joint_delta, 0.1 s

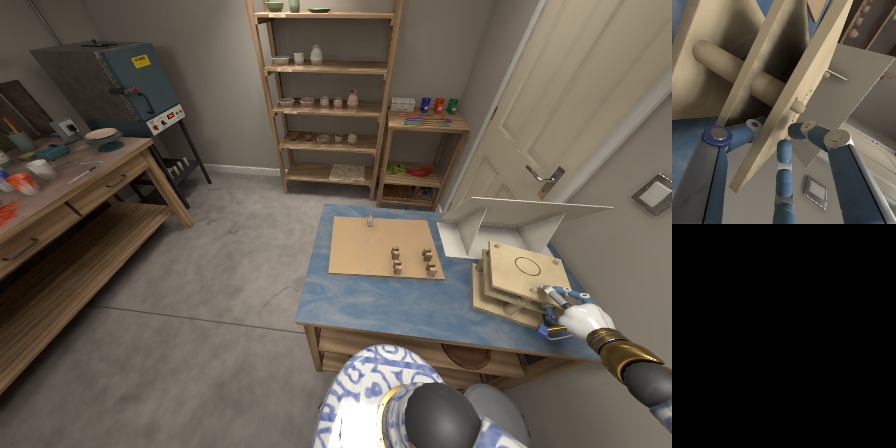R joints 131 64 73 122 28 14 -104, 385 -381 157, 92 -3 -39, 39 -10 92, 19, tips 0 -26 148, 11 8 145, -12 7 143. Torso joints 553. Base. Camera 20 161 720, 70 9 -71, 12 -99 0

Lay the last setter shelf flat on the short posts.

R500499500500500501501512t500499499i508504501m493504503 B500500500
